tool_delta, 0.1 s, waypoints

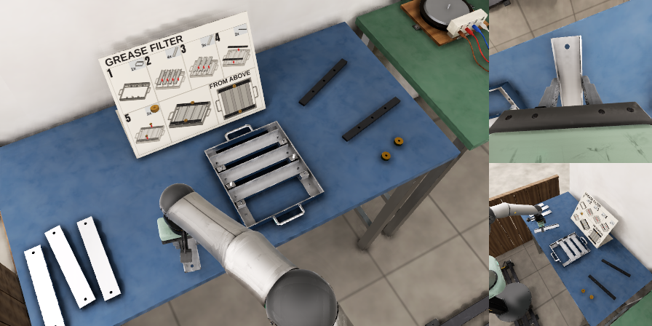R -106 1044 389, 0 100 0, -97 0 -24, 39. Base. Camera 1113, 3 86 51, 100 -3 0

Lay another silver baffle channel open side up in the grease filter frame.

R468406494500500565461 B500500500
